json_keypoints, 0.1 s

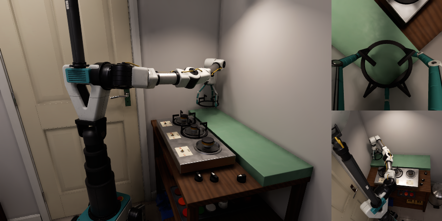R 676 -537 928, 1 1 -100, 68 73 1, 152, tips 0 -83 199, 72 42 199, -71 42 199. Base. Camera -716 -688 1335, 89 32 -32, 33 -94 -3
{"arm": {"points": [675.0, -537.9, 1048.0, 617.3, -600.0, 926.9, 734.4, -473.4, 929.1], "thumb": [0.0, -82.7, 198.6], "index": [71.7, 41.8, 199.0], "middle": [-70.8, 41.8, 198.9]}, "base": [0.0, 0.0, 0.000]}

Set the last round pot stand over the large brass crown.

{"arm": {"points": [630.2, -543.6, 1076.3, 577.2, -600.2, 955.4, 684.4, -484.3, 957.2], "thumb": [0.0, -56.1, 201.6], "index": [37.5, 21.6, 201.9], "middle": [-37.5, 21.3, 201.7]}, "base": [0.0, 0.1, 0.000]}
